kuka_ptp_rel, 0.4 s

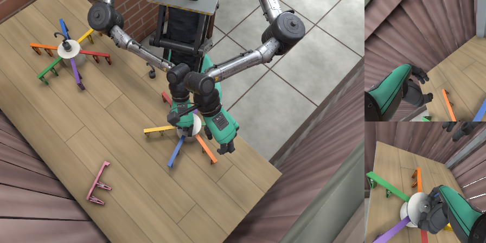R joints 67 0 -77 74 34 -69 53, 521 160 73, -3 2 -100, 93 36 -2, 15, tips 17 26 107, 17 67 108, 6 45 63, -10 43 56, -22 41 51. L joints 85 38 -70 82 41 -105 89, 610 269 235, 3 1 -100, -55 -84 -3, 33, tips 15 -23 125, 24 -71 126, 6 -71 125, -9 -40 66, -21 -39 60. Torso joints 305. Base. Camera 856 235 1023, -34 -10 -94, -27 96 0

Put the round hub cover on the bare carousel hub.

R: PTP_REL {A1 -0.25, A2 -0.09, A3 -0.13, A4 -0.38, A5 -0.21, A6 0.40, A7 -0.03}
R: GRIP(0.0)
L: GRIP(32.4)
